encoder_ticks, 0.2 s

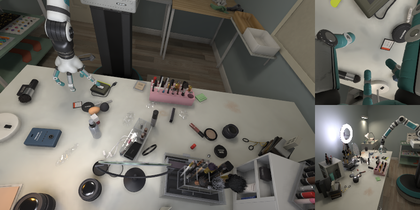R joints -1 48 94 -9 37 27, 634 -14 104, 2 -9 -100, 95 -32 5, 86, tips 0 -51 147, 110 -36 132, 30 41 147, -30 41 147, -112 -36 130. Torso joints 720. Base. Camera 1131 346 661, -60 8 -80, -5 99 14
2038,2599,3117,1945,2468,2356,86,0,-51,147,110,-36,132,30,41,147,-30,41,147,-112,-36,130,720,0,0,2048

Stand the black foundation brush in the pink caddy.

2081,2636,3054,1957,2497,2563,86,0,-51,147,114,-37,128,29,41,147,-30,42,147,-113,-37,129,720,0,0,2048
